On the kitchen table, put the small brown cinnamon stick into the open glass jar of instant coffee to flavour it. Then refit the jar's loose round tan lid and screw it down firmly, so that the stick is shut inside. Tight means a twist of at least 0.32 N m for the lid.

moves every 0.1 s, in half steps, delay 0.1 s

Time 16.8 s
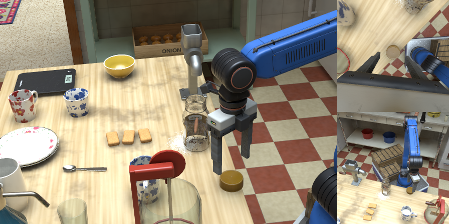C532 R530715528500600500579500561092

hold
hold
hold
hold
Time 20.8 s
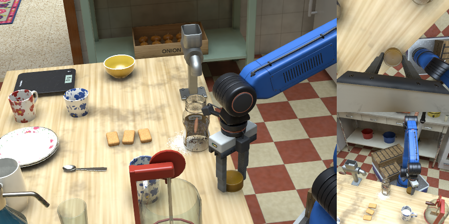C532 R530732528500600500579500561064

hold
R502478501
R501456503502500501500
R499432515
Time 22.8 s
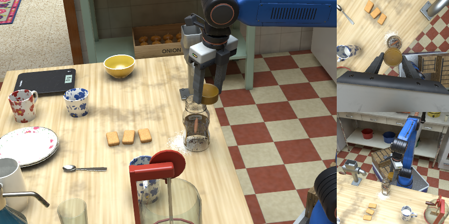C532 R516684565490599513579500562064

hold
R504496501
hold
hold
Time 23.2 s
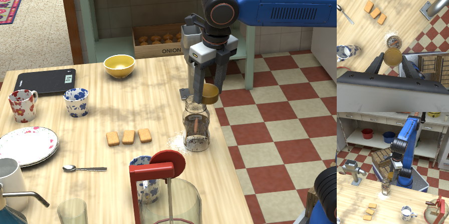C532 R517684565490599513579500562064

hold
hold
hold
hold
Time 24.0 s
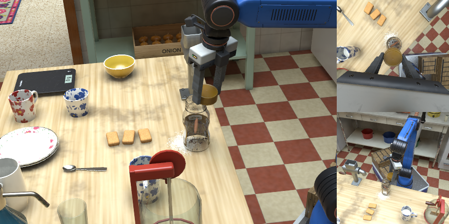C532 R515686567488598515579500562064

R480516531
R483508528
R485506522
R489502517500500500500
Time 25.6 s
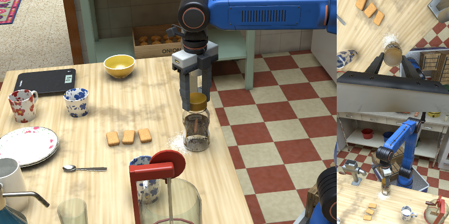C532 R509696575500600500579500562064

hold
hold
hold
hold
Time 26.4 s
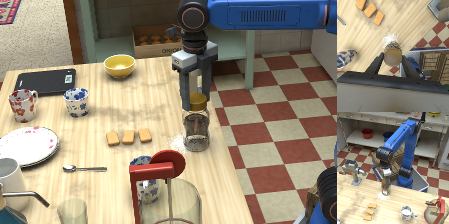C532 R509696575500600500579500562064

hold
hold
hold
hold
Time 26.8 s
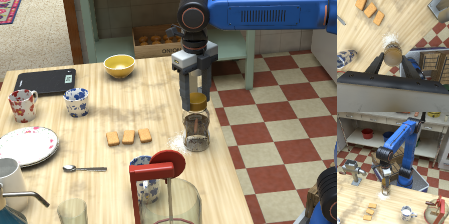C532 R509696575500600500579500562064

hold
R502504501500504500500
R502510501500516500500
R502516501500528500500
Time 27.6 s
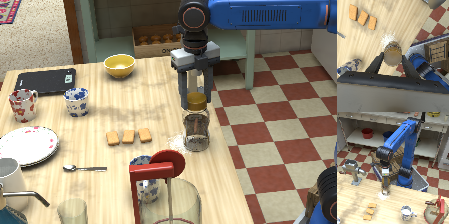C532 R509696575499600500594501535064

R502526501501604498500
R504526501498606499500
R504526501498606499500
R504526500499606497500
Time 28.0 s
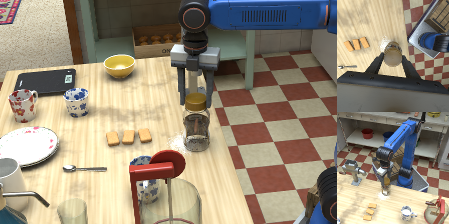C532 R509696575499600500593501464064

R504526500499608497500
R504526500498608499500
R504526500498606499500
R504526500498606499500
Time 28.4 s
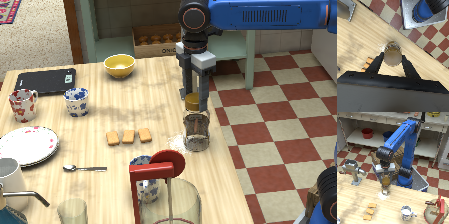C532 R509696575499600501543501410064

R504526500496608499500
R505526498496608499500
R503524497496606499500
R503524497498606499500
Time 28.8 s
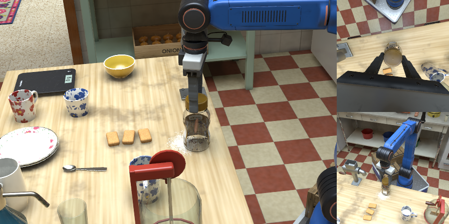C532 R509696575499600501469500405064

R503524497498606499500
R503524497498606499500
R503524497496608500500
R503524497496608500500
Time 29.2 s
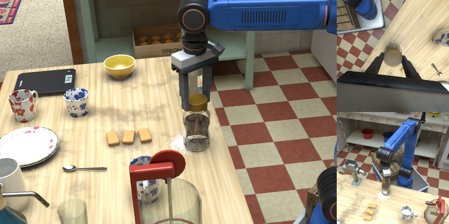C532 R509697575500600501412500452064

R503524497497606501500
R501522496498602499500
R501524496498580499500
R501524496497558501500
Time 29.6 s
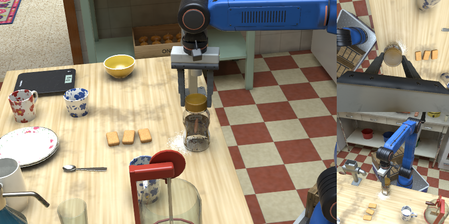C532 R509697575500600501403500523064

R501526496497544501500
R501526496498542499500
R501528496498542499500
R501528496498542499500
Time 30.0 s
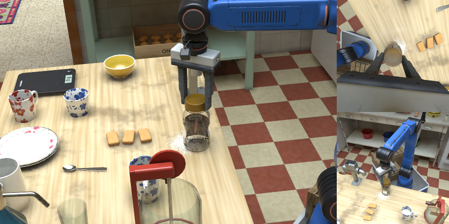C532 R509697575500600501415500552064

R501528496498540499500
R499528497500540500500
R498528499500540500500
R498528499500538500500
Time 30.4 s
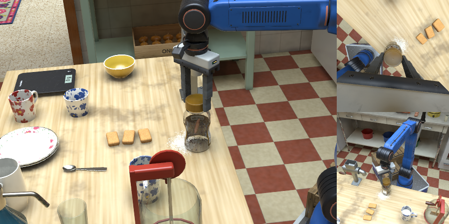C532 R510697575500600500432500573064

R497528501500536500500
R497528501500532500500
R499526502500522500500
hold
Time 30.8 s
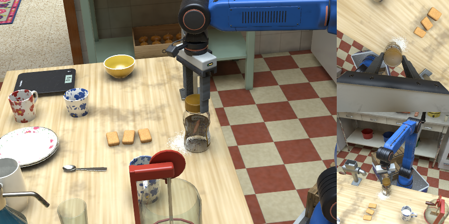C532 R509697575500600500450500586064

hold
hold
hold
hold
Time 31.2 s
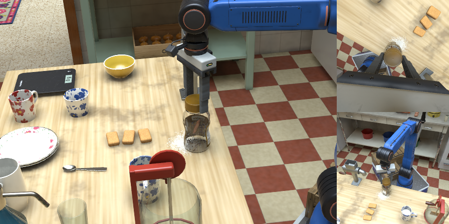C532 R509697575499600499450500587064

hold
hold
hold
hold
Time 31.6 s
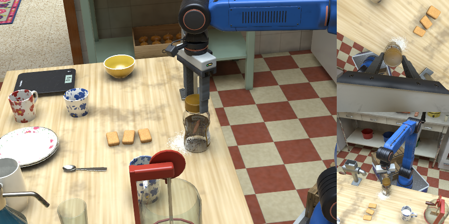C532 R509697575499600499451500587064

hold
hold
hold
hold
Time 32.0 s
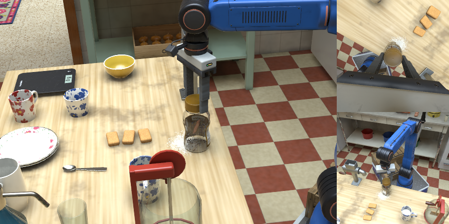C532 R509697575499600499451500587064

hold
hold
hold
R501518503
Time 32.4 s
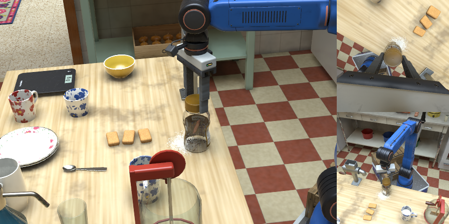C532 R509697575499600499451500587064

R501510503501500498500
R501504503503498499500
R501498503502498501526
hold
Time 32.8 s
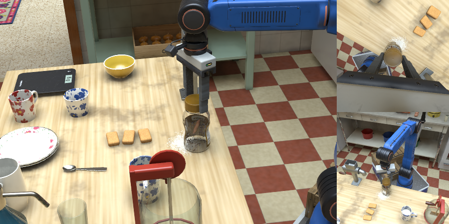C532 R509697575500600500450500587064

R501496503
hold
hold
R504496500500500500500
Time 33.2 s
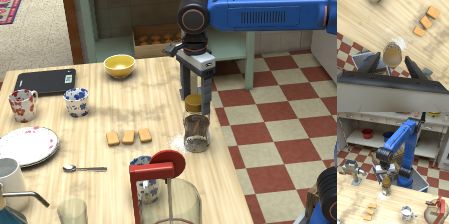C532 R509697575500600500450500587090

R503494499
R502480501
R504462501
R509440499
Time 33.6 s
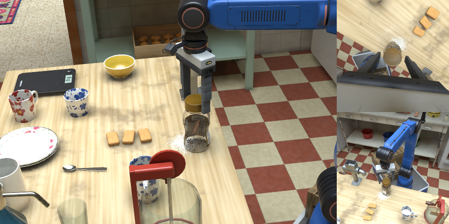C532 R509695575500600500450500587090

R516422498
R524416499
R529424498
R527442497
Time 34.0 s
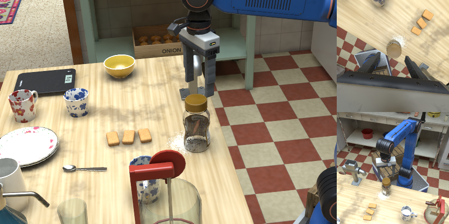C532 R512680575500600500450500587090

R520458497
R513478499
R506490500
hold
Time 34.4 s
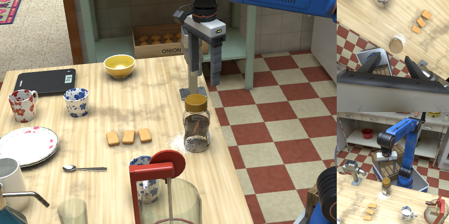C532 R515674574500600500450500587090

hold
hold
hold
R501496498
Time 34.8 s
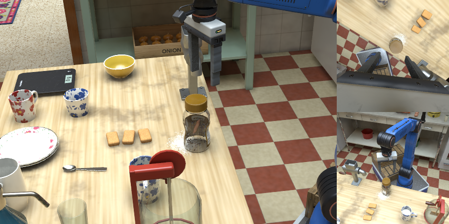C532 R515674574500600500450500587090

hold
hold
hold
hold
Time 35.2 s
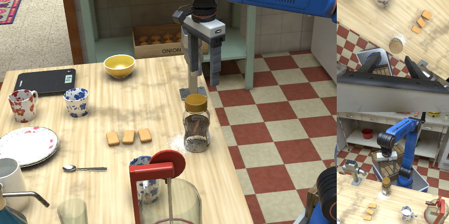C532 R515674574500600500450500587090

hold
hold
hold
hold
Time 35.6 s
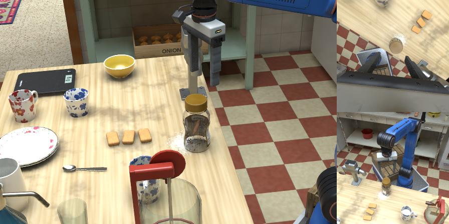C532 R515674574500600500450500587090

hold
hold
hold
hold
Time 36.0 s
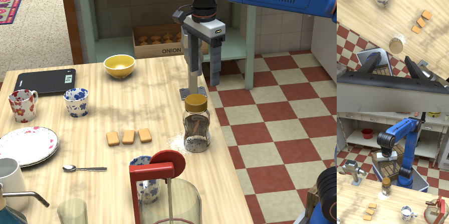C532 R515674574500600500450500587090

hold
hold
hold
hold
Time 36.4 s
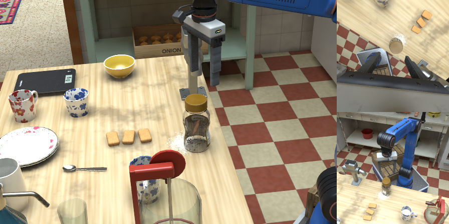C532 R515674574500600500450500587090

done
